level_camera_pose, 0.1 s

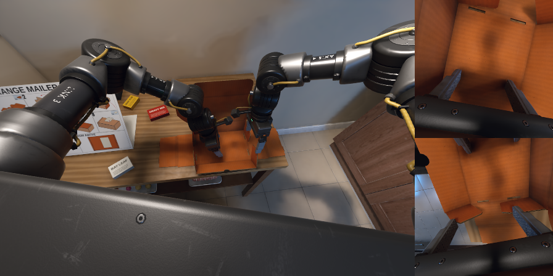R 184 581 333, 3 99 -17, -15 17 97, 106. L 50 656 344, 34 94 4, 10 0 -99, 85. Base. Head 8 60. Camera 1473, 0 87 50, 100 0 0
R546645333503599483485517597106 L512664336534594504510500401085 B500500500 E500500

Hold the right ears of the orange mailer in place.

R546648337503598481485519597066 L513668336534594503511500401085 E499500
